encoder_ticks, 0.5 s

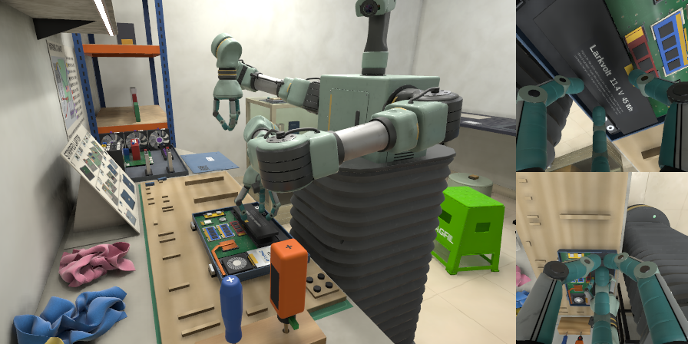R joints 109 61 -80 127 -116 133 50, 351 -287 276, 0 0 -100, -87 49 0, 5, tips 0 -10 147, 9 5 147, -10 6 147. L joints 82 5 -94 116 -137 111 75, 344 -51 59, 4 1 -100, 100 0 4, 54, tips 0 44 146, 25 -19 145, -24 -19 145. Torso joints 336. Base. Camera 651 672 467, -37 -87 -33, -92 39 0
3288,2748,1139,3494,733,3564,2613,5,0,-10,147,9,5,147,-10,6,147,2976,2104,982,3362,485,3309,2899,54,0,44,146,25,-19,145,-24,-19,145,336,0,0,2048

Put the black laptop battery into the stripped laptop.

3288,2748,1139,3494,733,3564,2613,6,0,-11,147,10,5,147,-10,6,146,2958,2114,977,3367,477,3293,2897,40,0,31,144,19,-11,142,-18,-11,142,336,0,0,2048
